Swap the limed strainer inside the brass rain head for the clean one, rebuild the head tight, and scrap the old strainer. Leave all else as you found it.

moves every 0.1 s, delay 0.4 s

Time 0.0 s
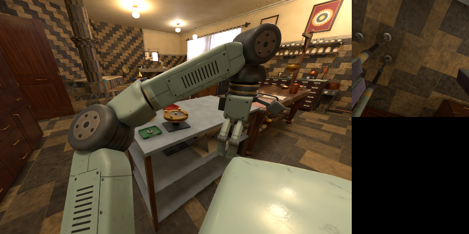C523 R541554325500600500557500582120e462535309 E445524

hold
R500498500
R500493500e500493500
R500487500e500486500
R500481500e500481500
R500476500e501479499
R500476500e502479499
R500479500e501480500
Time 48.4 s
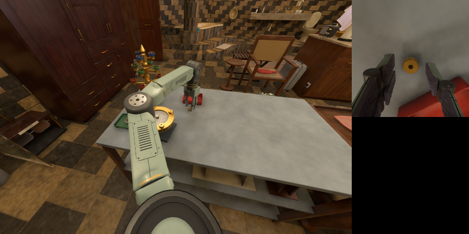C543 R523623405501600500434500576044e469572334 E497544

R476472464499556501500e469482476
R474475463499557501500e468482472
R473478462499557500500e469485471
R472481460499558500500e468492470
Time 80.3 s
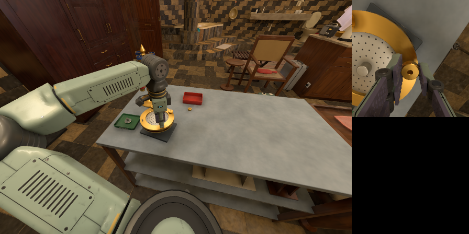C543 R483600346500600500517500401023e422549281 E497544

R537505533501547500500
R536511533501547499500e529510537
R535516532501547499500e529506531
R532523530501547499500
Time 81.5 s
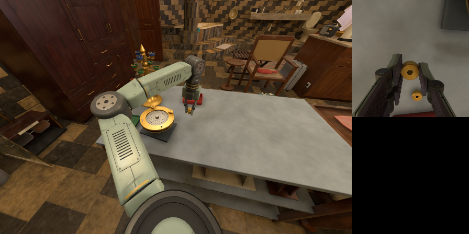C543 R520614380500600499408500540023e451566324 E497544

R500504500500500500521
hold
hold
hold
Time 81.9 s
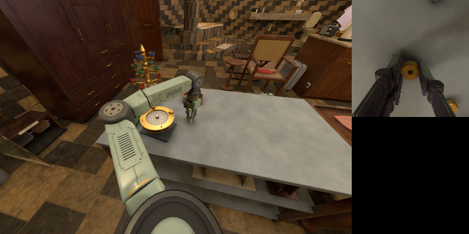C543 R521629381500600500433500574023e451575325 E497544

hold
hold
hold
hold
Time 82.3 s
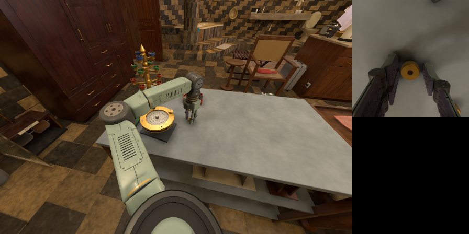C543 R521630381500600500433500574039e451575325 E497544

R500492500500520500500
R500482500500541500500
R499471500500550500500
R497465499500552500500
R494461498500555500500e500477496
R489461497500557500500e496474492
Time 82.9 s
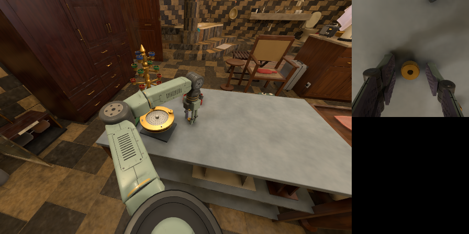C543 R521628381500600500442500582044e451575325 E497544

R482463494499558500500e490472486
R475469491499558500500e486478484
R470476490500557500500e481483480
R466482489500557500500e478489478
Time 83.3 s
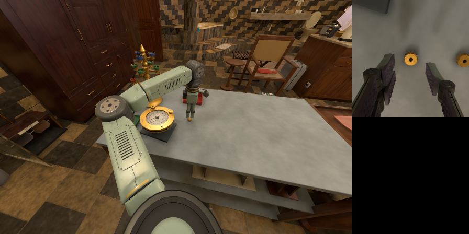C543 R520614381500600500517500599044e451567324 E497544

R465485488500555500500e478496479
R466488488500553500500e480494478
R473494490499552501500e484498483
R481498493499546501500e490506492
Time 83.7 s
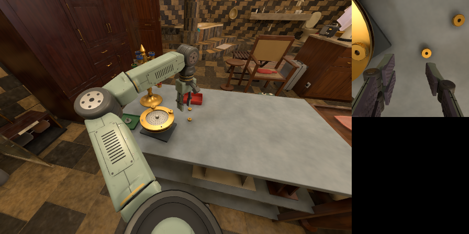C543 R510600377500600500587500549044e445558317 E497544

R490501497499529501500
R497501500500510500500
R501500500
hold
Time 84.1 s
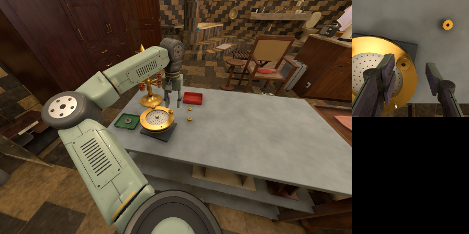C543 R496595372500600500596500471044e436556308 E497544

hold
hold
R500512500500501500500
R500523500500502500500
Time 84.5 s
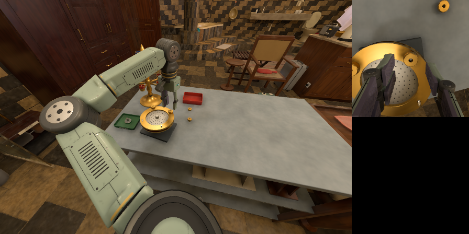C543 R493595371500600500585500447044e434558307 E497544

R500524501500502500500
R500518500500502500500
R500510500
R500504500500501500500
hold
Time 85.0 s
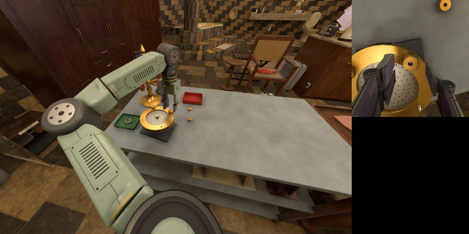C543 R493600371500600500584500446044e433560307 E497544

R500500500500500500460
R500499500500500500460
R500499500500500500460
R500500500500500500460
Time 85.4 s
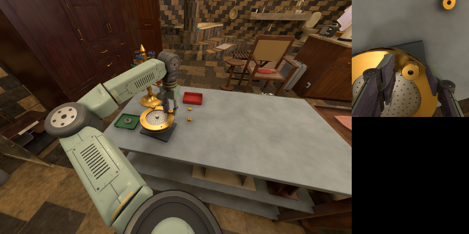C543 R493605371500600500583500444044e433563307 E497544

hold
hold
R500500500
hold
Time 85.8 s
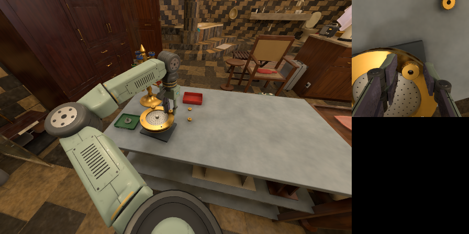C543 R493605371500600500583500444033e433563307 E497544

hold
hold
hold
hold
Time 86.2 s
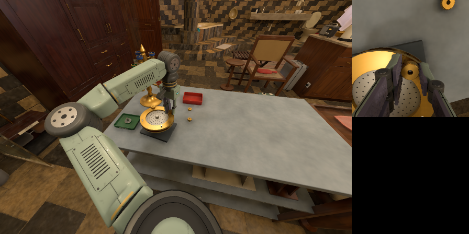C543 R493605371500600500583500444023e433563307 E497544

R500500500500475500500
R500500500500450500500
R500500500500441500500
R500500500500441500500
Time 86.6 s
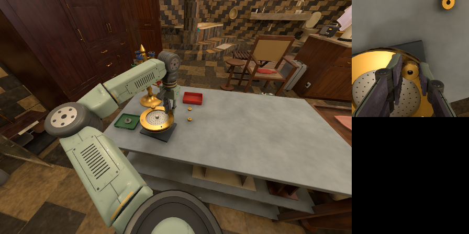C543 R493605371500600500583500444022e433563307 E497544

R500500500500442500500
R500500500500440500500
R500500500500441500500
R500500500500440500500e504480494
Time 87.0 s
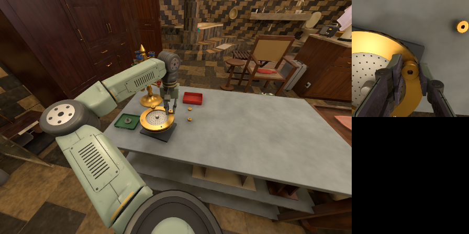C543 R493605371500600500600500500022e433560306 E497544

R500500499500440500500e502491497
R500501499500440500500e500498499
R500501499500441500500e500500500
R500501499500441500500e499501500
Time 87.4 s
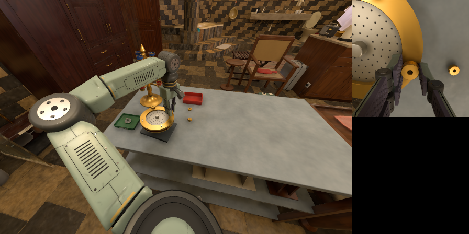C543 R493605371500600500563500578022e434553304 E497544

R500501499500441500500e500498499
R500501499500440500500e499502500
R500501499500441500500
R500501499500440500500e499504501
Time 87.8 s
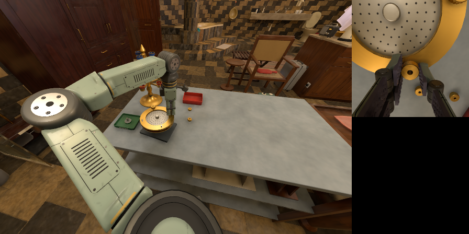C543 R493605371500600500478500597022e434550303 E497544

R500501499500441500500
R500501499500441500500e500502501
R500501500500441500500e499503501
R500501500500440500500e500500500
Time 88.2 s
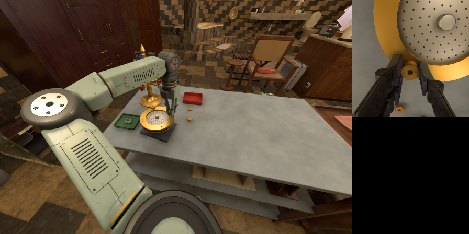C543 R493605371500600500410500543022e434549303 E497544

R500501500500441500500e500502501
R500501500500442500500
R500501500500441500500e499502500
R500501500500440500500e499502500
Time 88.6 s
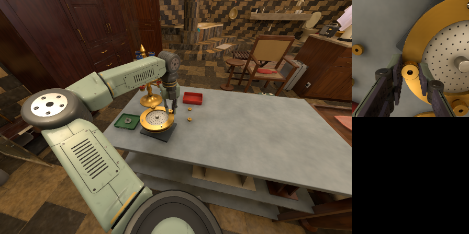C543 R493605371500600500410500457022e434550303 E497544

R500501500500442500500
R500501500500445500500
R500501500500466500500
R500501500500488500500
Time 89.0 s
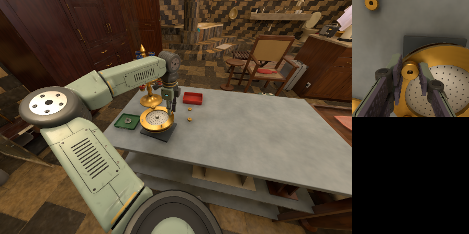C543 R493605371500600500478500402022e434550303 E497544

hold
hold
R500501500500500500510
hold
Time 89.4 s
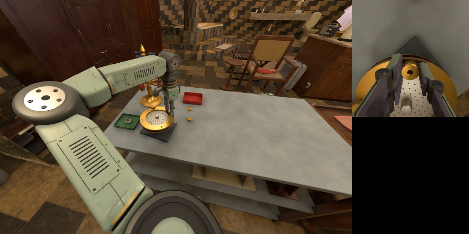C543 R493605371500600500549500413022e436545302 E497544

hold
hold
R500500500500505500500
R500500500500526500500
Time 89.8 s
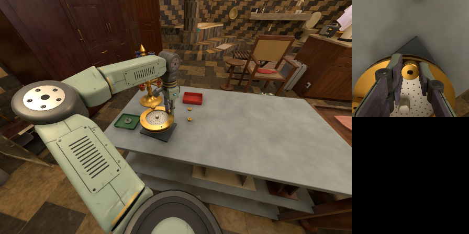C543 R493605371500600500551500414023e436545302 E497544

R500499500500547500500e495517505
R500499500500557500500
R500500500500560500500
R500500500500559500500
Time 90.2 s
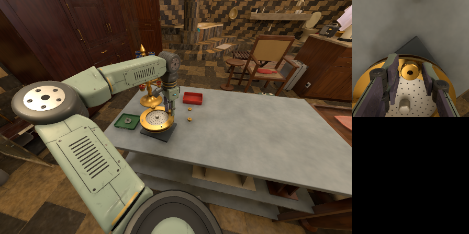C543 R493605371500600500548500412033e436545302 E497544

R500500500500559500500
R500500500500558500500
R501500501500560500500
R501500500500559500500
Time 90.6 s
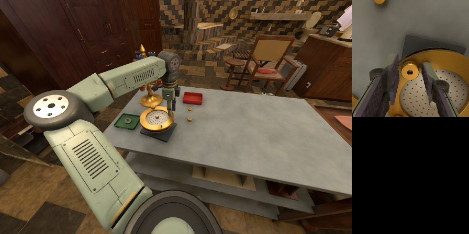C543 R493605371500600500471500404033e434553304 E497544

R500500500500560500500e499502500
R499500500500558500500
R500500500500560500500e500503501
R500501500500559500500e500498499
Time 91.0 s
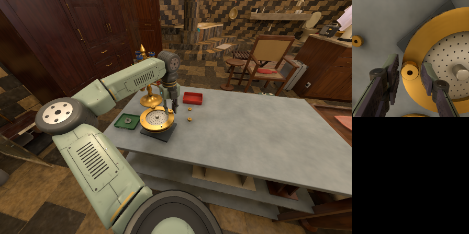C543 R493605371500600500407500462033e433559306 E497544

R500500500500558500500
R500499500500559500500e500500500
R500500500500559500500e500495498
R500500500500559500500
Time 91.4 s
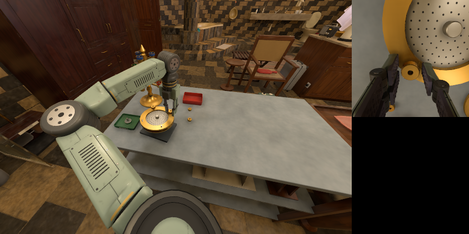C543 R493605371500600500413500550033e433561307 E497544

R500500500500559500500e500500500
R500501500500560500500e501495499
R500500500500559500500
R500500500500558500500e500505502
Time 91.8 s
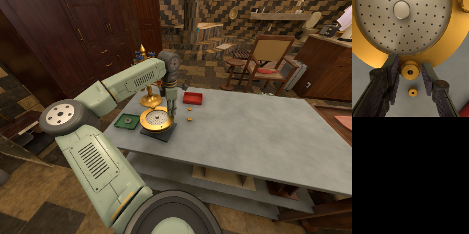C543 R493605371500600500484500599033e433560306 E497544

R500500500499556500467e501497500
R500500500500533500500
R500500500500512500500
hold
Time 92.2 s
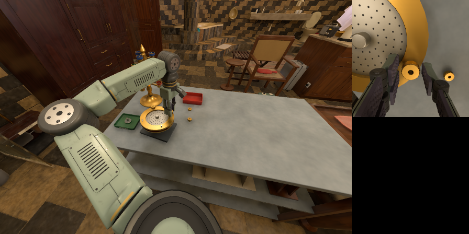C543 R493605371500600500567500575033e433560306 E497544

hold
hold
hold
hold
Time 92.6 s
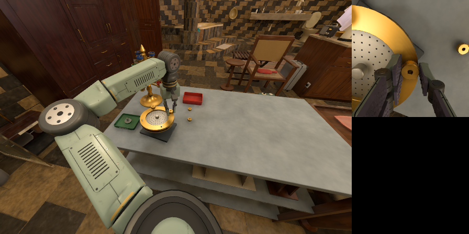C543 R493605371500600500595500530024e433560306 E497544

R500500500500496500500
R500500500500475500500
R500500500500453500500
R500500500500444500500
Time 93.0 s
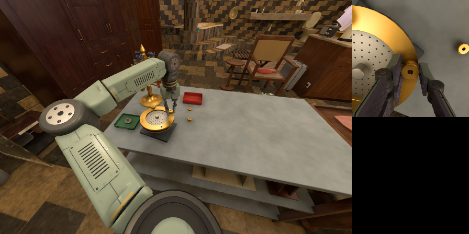C543 R493605371500600500595500530023e433560306 E497544

R500500500500442500500
R500500500500441500500
R500500500500440500500
R500500500500440500500e501494498
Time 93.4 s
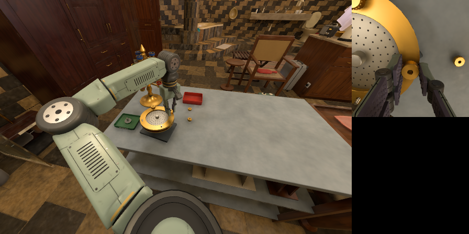C543 R493605371500600500578500563023e433557306 E497544

R500500499500441500500
R500500499500442500500e499502500
R500500499500441500500
R500500499500442500500e500502501
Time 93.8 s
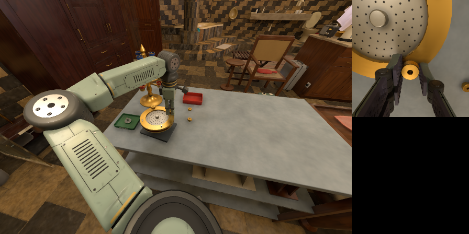C543 R493605371501600500501500600023e434551303 E497544

R500501499500441500500e500502501
R500501499500441500500e500501501
R500501499499440500500e500501501
R500501499499441500500e501498500
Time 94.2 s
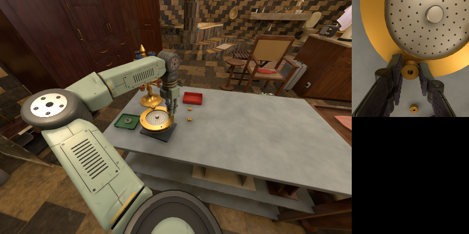C543 R493604371501600500422500563023e434550303 E497544

R500501499500440500500e500502501
R500501499500441500500
R500501500500440500500e500502501
R500501500500440500500e500502501
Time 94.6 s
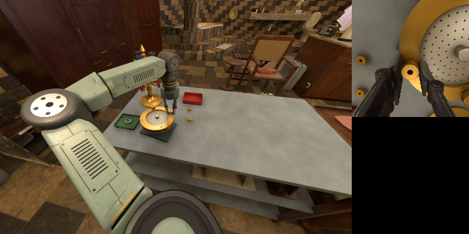C543 R493605371500600501402500479023e434551303 E497544

R500501500500440500500
R500501500500441500500e502492498
R500501500500445500500e500501501
R500501500500467500500
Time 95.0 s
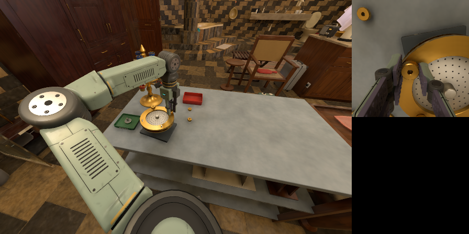C543 R493605371500600501456500410023e434550303 E497544

R500501500500489500500
hold
hold
R500501500500500500510
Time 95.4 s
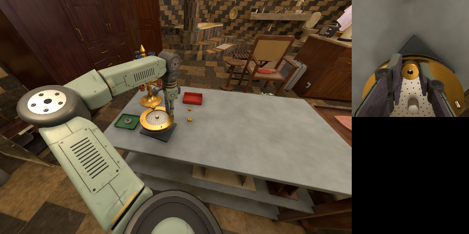C543 R493605371500600500541500409023e435548303 E497544

hold
hold
hold
R500499500500505500500
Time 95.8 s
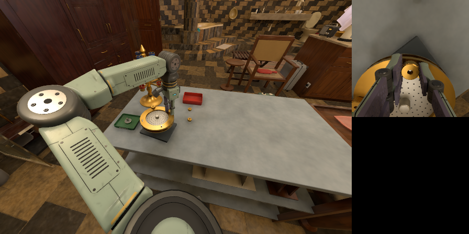C543 R493605371500600500550500414023e435548303 E497544

R500499500500525500500
R500500500500547500500
R500500500500557500500
R501500500500560500500e497519506
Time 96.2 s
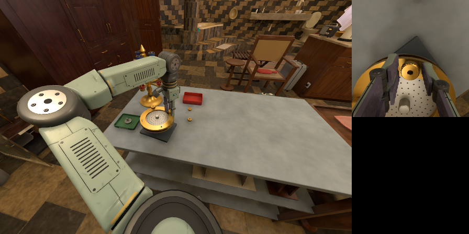C543 R493605371500600500551500414033e435548303 E497544

R500500501500560500500
R500500500500559500500
R500500500500559500500
R500500500500559500500e500505502
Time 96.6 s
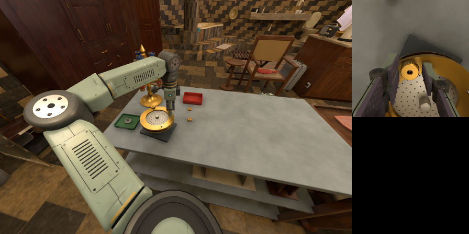C543 R493605371500600500494500400033e434553304 E497544

R500500500500559501500e501499501
R500500500500558500500
R500500500500559500500e500503501
R500501500500560500500e500497499
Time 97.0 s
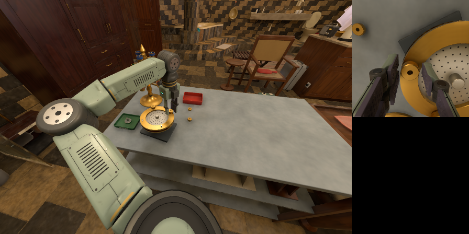C543 R493604371500600500418501443033e433560306 E497544

R500500500500559500500
R500500500500560500500e500500500
R500500500500560500500e501496499
R500499500500560500500
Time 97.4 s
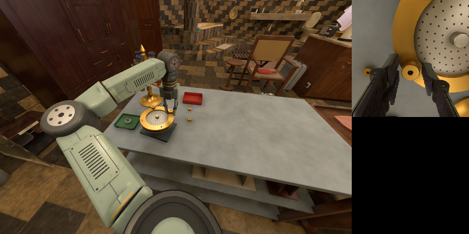C543 R493604371500600500404500528033e433561306 E497544

R500500500500559500500e500499500
R500501500500559500500e500497499
R500500500500559500500
R500500500500560500500e501498500
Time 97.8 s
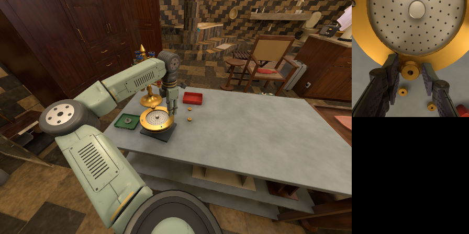C543 R493604371500600500463500593033e433560306 E497544

R500500500500560500500
R500499499500555500467e500502501
R500500500500534500500
hold
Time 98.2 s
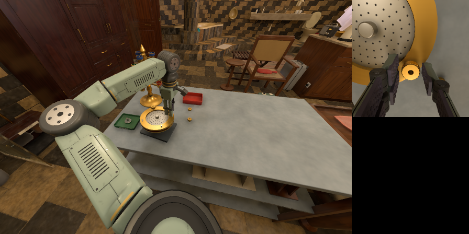C543 R493604371500600500549500587033e433561307 E497544

hold
hold
hold
hold
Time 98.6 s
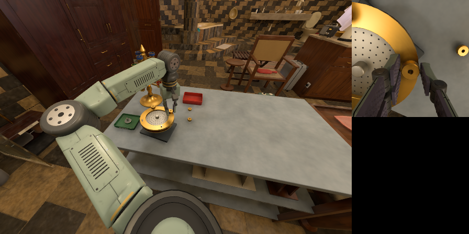C543 R493604371500600500595500531025e433561306 E497544

hold
R500500500499496500500
R500500500499476500500
R500500500500453500500
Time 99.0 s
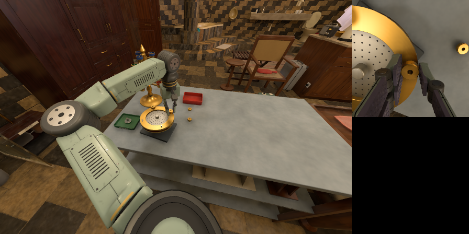C543 R493604371500600500595500530023e433561306 E497544

R499500500500444501500
R499500500500441501500
R500500500500441500500
R500500499500441500500
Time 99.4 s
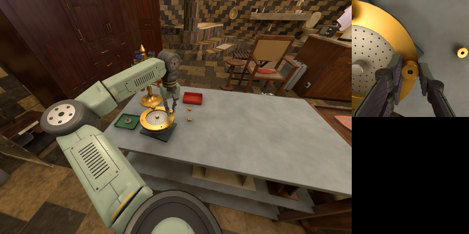C543 R493604371500600500589500545023e433560306 E497544

R500501499500441500500
R500501499500441500500e501496499
R500501499500440500500
R500501499500441500500e500500500
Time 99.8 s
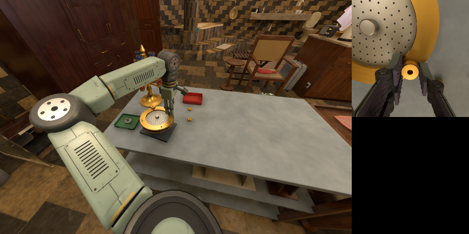C543 R493604371501600500523500597023e433554304 E497544

R500501499500440500500e500502501
R500501499499442500500e500500500
R500501499500440500500e500502501
R500501499500441500500e500502501
